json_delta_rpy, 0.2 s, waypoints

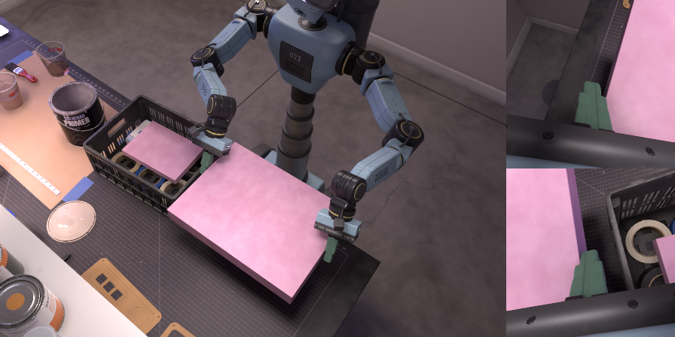R 641 30 226, 55 10 -83, 6 -100 -8, 0. L 650 487 227, 56 22 -80, 14 -98 -17, 0. Camera 1177 593 1294, -48 -34 -81, -61 79 3

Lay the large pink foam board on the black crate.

{"right": {"position": {"x": -3.3, "y": -46.7, "z": 12.7}, "rotation": {"roll": 1.0, "pitch": 0.0, "yaw": 1.6}}, "left": {"position": {"x": -3.5, "y": -56.5, "z": 13.1}, "rotation": {"roll": -2.4, "pitch": -0.5, "yaw": -1.6}}}
